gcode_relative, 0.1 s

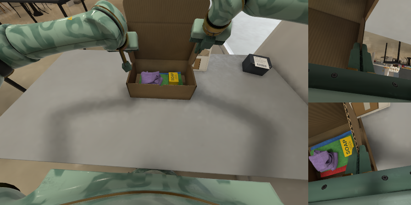R 604 -159 241, 49 -3 -87, -11 -99 -3, 2. L 601 137 236, 75 5 -66, -8 100 -2, 3. Base. Head 3 56. Camera 173 3 475, 56 3 -83, 5 -100 0

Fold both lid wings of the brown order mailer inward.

T1 G91 G1 X-4.6 Y-0.5 Z-5.0 A-0.1 B-2.0 C0.4 S4.5
T2 G91 G1 X-3.6 Y-0.2 Z-5.1 A0.0 B-2.0 C-0.2 S4.6
